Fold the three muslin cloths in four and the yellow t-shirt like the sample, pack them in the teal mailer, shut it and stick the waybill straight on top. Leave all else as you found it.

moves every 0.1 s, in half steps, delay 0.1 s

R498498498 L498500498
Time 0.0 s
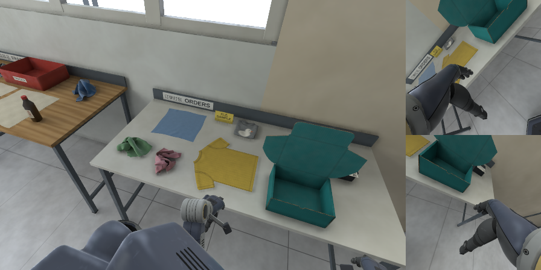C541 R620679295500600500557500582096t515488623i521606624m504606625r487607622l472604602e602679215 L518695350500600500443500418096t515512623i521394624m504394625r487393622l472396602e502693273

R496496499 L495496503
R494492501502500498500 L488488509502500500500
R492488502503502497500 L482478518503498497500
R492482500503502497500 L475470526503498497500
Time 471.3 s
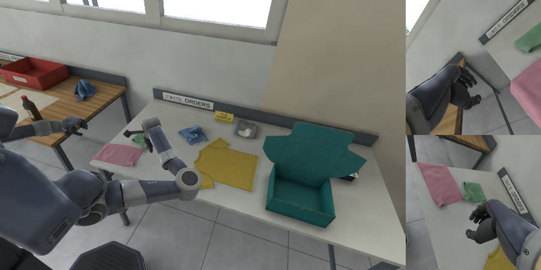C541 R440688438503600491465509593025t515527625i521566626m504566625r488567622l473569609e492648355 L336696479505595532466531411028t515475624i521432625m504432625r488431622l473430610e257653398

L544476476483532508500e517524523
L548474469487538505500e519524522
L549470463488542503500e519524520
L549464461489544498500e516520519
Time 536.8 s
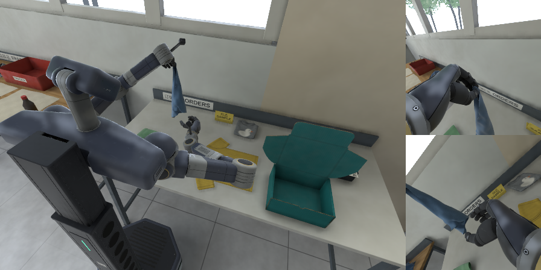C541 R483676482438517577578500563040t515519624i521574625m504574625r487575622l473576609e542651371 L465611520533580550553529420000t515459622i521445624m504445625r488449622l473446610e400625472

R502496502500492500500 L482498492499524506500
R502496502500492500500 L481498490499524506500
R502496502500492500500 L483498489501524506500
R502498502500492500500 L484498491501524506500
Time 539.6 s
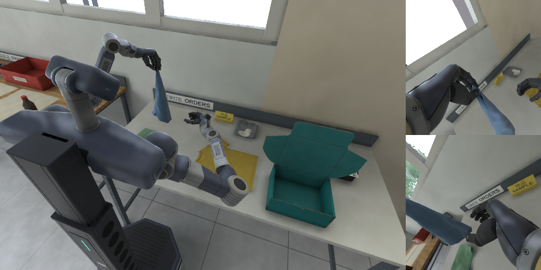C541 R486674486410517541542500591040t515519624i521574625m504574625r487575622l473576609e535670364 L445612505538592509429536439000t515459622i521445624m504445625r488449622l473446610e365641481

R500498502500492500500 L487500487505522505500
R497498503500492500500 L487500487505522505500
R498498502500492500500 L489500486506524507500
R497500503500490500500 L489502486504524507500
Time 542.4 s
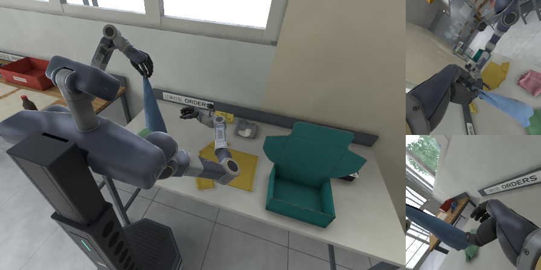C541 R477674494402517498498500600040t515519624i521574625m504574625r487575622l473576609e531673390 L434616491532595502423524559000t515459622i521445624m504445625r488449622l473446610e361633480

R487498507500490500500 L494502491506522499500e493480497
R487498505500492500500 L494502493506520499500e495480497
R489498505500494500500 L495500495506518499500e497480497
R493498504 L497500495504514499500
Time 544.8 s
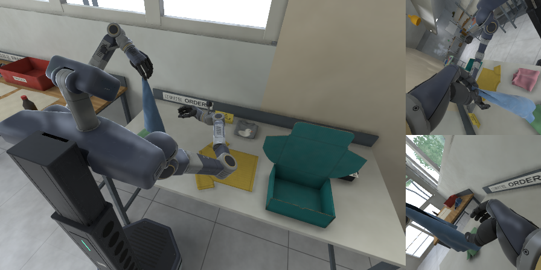C541 R474674496402517490490500600040t515519624i521574625m504574625r487575622l473576609e529673397 L433616489533594501439521576000t515459622i521445624m504445625r488449622l473446610e359626479

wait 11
R492502502500498500500t500502500i500498500m500497500r500497500l500497500
R487504507500496500500t500505500i500495500m500495500r500495500l500495500
R480508511498496500500r500495500l500495500 L498500498
R474510514498496502500t500504500i500496500m500496500r500496500
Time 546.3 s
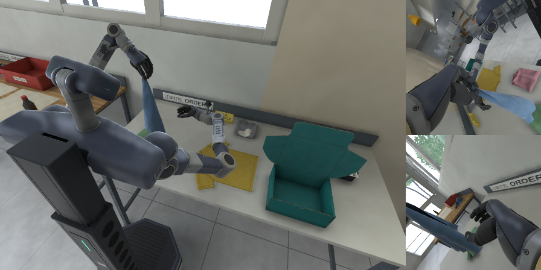C541 R472675497402517488488500599034t515522624i521571625m504571625r487572622l473573609e528673399 L433616489533594501439521576000t515459622i521445624m504445625r488449622l473446610e359626479

R467514516500494502500t500503500i500499500m500499500
R463514516500492502500t500501500i500499500m500499500
R461514517500492500500t500503500i500498500m500499500
R461514517500492500500t500499500i499500500m499500500e469510537
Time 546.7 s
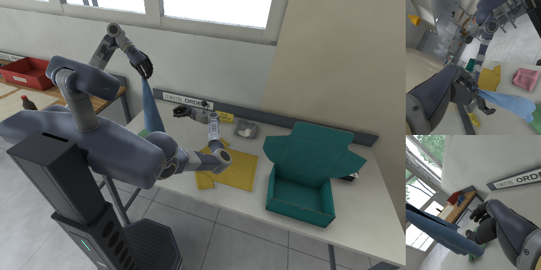C541 R465678501403516483483501599029t515525624i521569625m504569625r487569622l473571609e524674405 L433616489533594501439521576000t515459622i521445624m504445625r488449622l473446610e359626479

R463512516500492502500t500500501
R462510514500492502500t500499500i500501500
R462508512500492502500
R460508513500492500500m501500500
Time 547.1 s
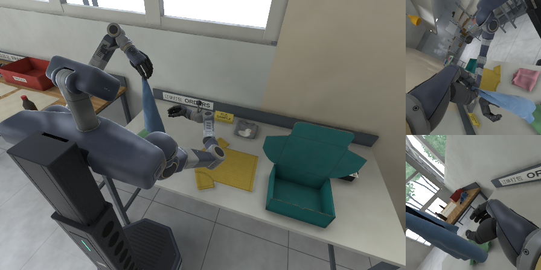C541 R457681505404515477477500597029t515525625i521569625m503569625r487569622l473571609e518675413 L433616489533594501439521576000t515459622i521445624m504445625r488449622l473446610e359626479

R460508513500492500500
R462506512500492502500
R461506509500490502500
R458506505500488500500
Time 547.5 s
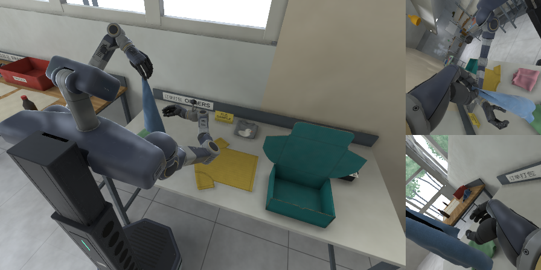C541 R447683508406514469469500595029t515525624i521569625m504569625r487569622l473571609e510675421 L433616489533594501439521576000t515459622i521445624m504445625r488449622l473446610e359626479

R455504502500486500500
R454504498500486500500
R456502493500484500500
R457500491500486500500
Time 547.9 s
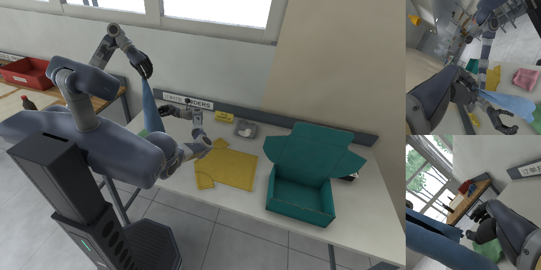C541 R439684508409514460460500592029t515525624i521569625m504569625r487569622l473571609e504673427 L433616489533594501439521576000t515459622i521445624m504445625r488449622l473446610e359626479

R458500487500488500500
R461500482500492498500
R467498479500494500500
R473498479500496500500
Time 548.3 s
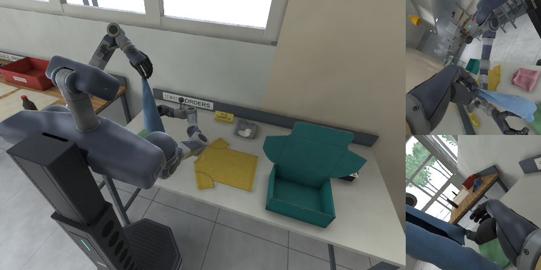C541 R429684505413514453452500588029t515525624i521569625m504569625r487569622l473571609e499673430 L433616489533594501439521576000t515459622i521445624m504445625r488449622l473446610e359626479

R480498482500496500500
R487498487
R494500491
hold
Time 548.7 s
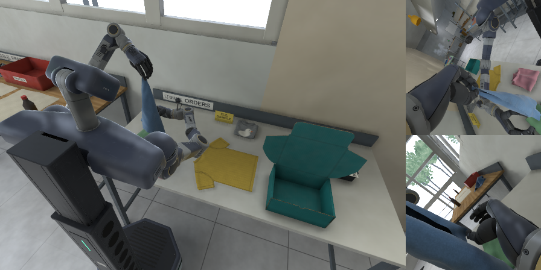C541 R426684502414514451451500587029t515525624i521569625m504569625r487569622l473571609e499674429 L433616489533594501439521576000t515459622i521445624m504445625r488449622l473446610e359626479

hold
R499498496
hold
hold
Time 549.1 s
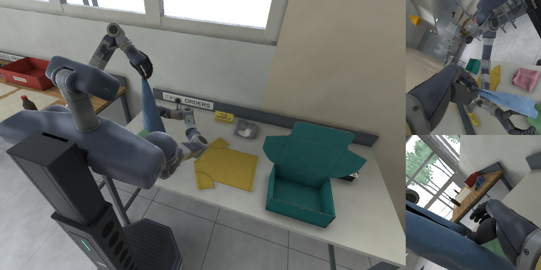C541 R426684502414514451451500587029t515525624i521569625m504569625r487569622l473571609e499674429 L433616489533594501439521576000t515459622i521445624m504445625r488449622l473446610e359626479

hold
hold
hold
hold
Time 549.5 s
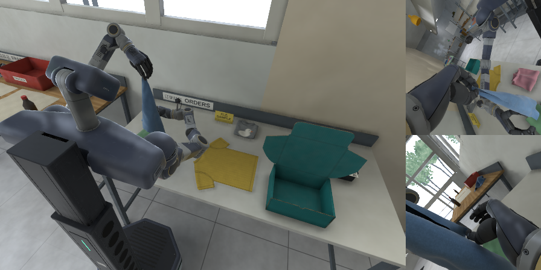C541 R426684502414514451451500587029t515525624i521569625m504569625r487569622l473571609e499674429 L433616489533594501439521576000t515459622i521445624m504445625r488449622l473446610e359626479

hold
hold
hold
hold
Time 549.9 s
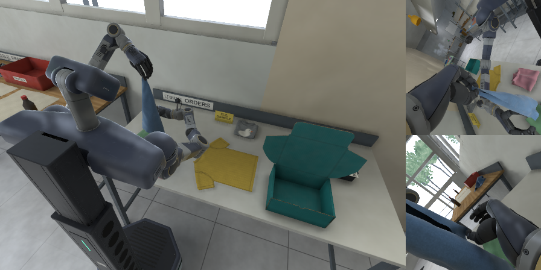C541 R426684502414514451451500587029t515525624i521569625m504569625r487569622l473571609e499674429 L433616489533594501439521576000t515459622i521445624m504445625r488449622l473446610e359626479

hold
hold
hold
hold
